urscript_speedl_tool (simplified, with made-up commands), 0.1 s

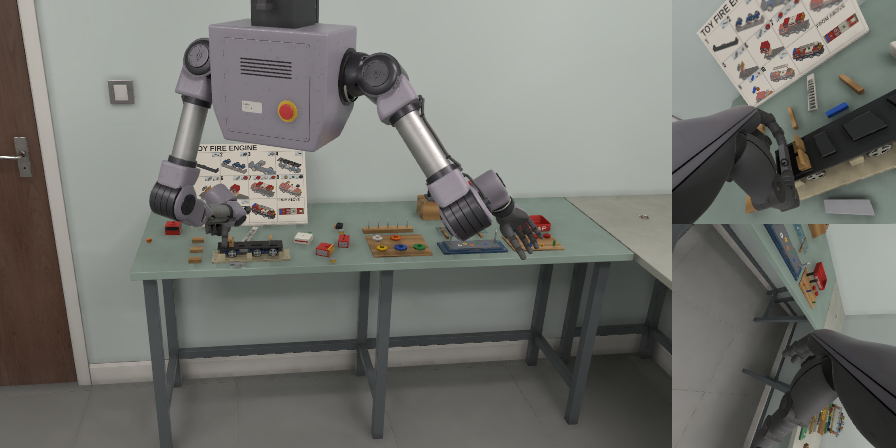R 521 742 1581, 47 76 -45, 35 30 89, 96, tips 15 -12 123, 26 105 124, 5 106 125, -16 106 122, -40 102 103. L -342 884 1907, 0 100 0, 29 0 -96, 20, tips 15 -22 108, 23 -69 110, 5 -45 63, -12 -43 56, -28 -40 51. Base. Camera 934, 1 39 92, 100 -2 0

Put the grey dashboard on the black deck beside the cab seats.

right: speedl(in_tool([0.000, 0.000, 0.000, 0.00, 0.00, 0.00]), a=5)
right: rq_move(0)
right: set_thumb([0.000, 0.000, 0.000])
right: set_index([0.000, 0.000, 0.000])
right: set_middle([0.000, 0.000, 0.000])
right: set_ring([0.000, 0.000, 0.000])
right: set_little([0.000, 0.000, 0.000])
left: speedl(in_tool([0.000, 0.001, -0.004, 0.00, 0.00, 0.00]), a=5)
left: rq_move(242)
left: set_thumb([0.000, 0.000, 0.000])
left: set_index([0.000, 0.000, 0.000])
left: set_middle([0.000, 0.000, 0.000])
left: set_ring([0.000, 0.000, 0.000])
left: set_little([0.000, 0.000, 0.000])
set_base([0.000, 0.000, 0.00])
